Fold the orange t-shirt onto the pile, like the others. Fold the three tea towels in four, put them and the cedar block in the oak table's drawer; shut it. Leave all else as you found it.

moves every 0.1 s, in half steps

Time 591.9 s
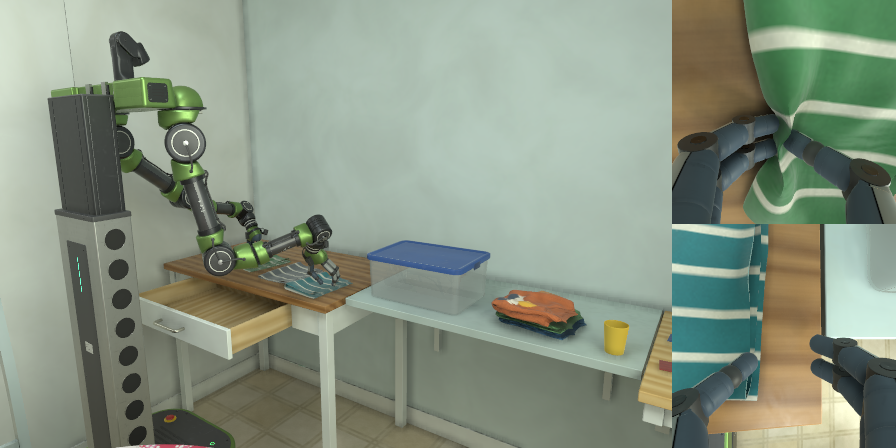C511 R489640678536590524582482446045t500468645i512530647m488531647e402603629 L402652804504600496568494427002t500508639i512488643m488488643e340569752

L500500496497500499500t500502503i500502501m500501501
L501500495t500501502i500503500m500502500
L500500493497500499500t500500501m500503500
L500502493498500497500t500497500i500505499m500505499
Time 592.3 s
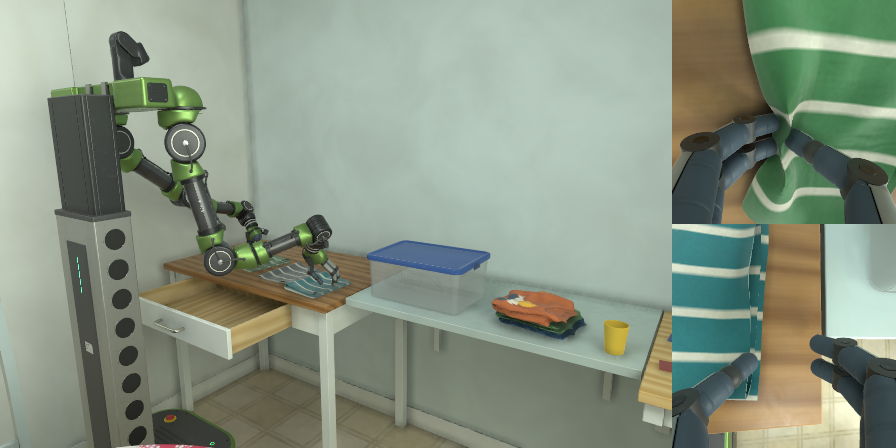C511 R489641678536590524582482446045t500468645i512530647m488531647e402603629 L403652804505600495568493427004t500509641i512488645m488488645e341568753

L500502493498500497500t500493498i500508498m500508498
L500502493498500497500t500491496i500511496m500510496
L500502493496500498500t500485492i500516493m500515493
L500502493496500498500t500484492i500517493m500516493
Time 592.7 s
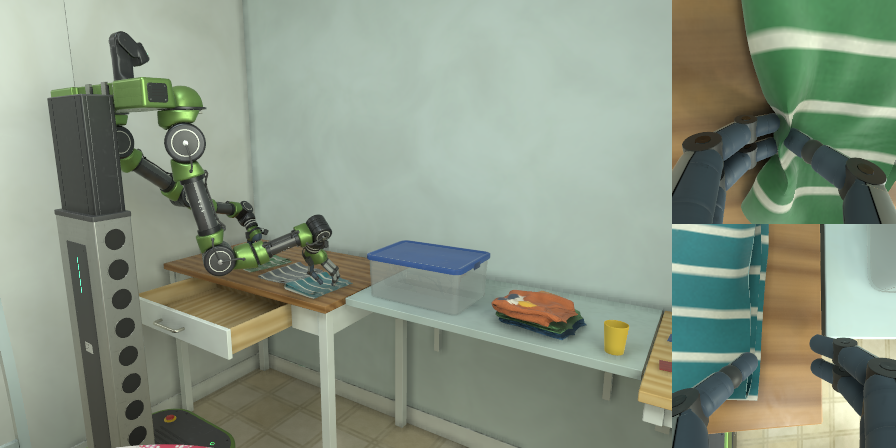C511 R488640678536590524582482446045t500468645i512530647m488531647e402603629 L403652803507600493568491428002t500508641i512489645m488489645e341568753

Lt500484492
L500500493
Lm500516493
L499498491
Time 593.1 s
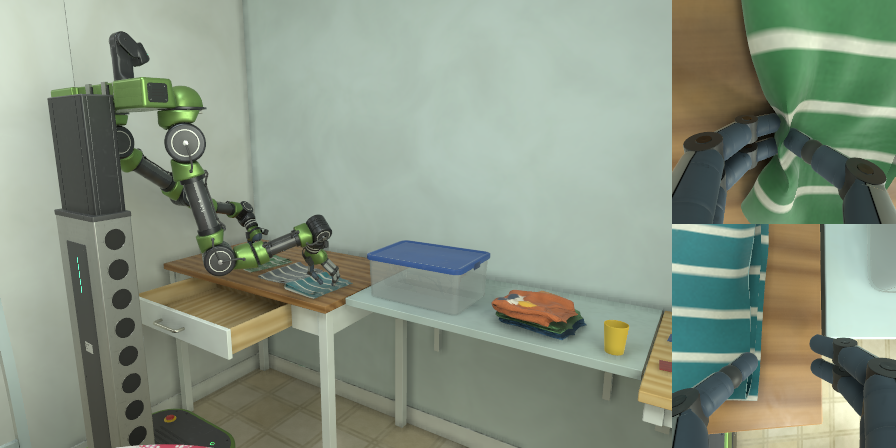C511 R489641678536590524582482446045t500468645i512530647m488531647e402603629 L404652803507599492568489428001t500507641i512489645m488490645e341567753

hold
Lt500483491
hold
hold
hold
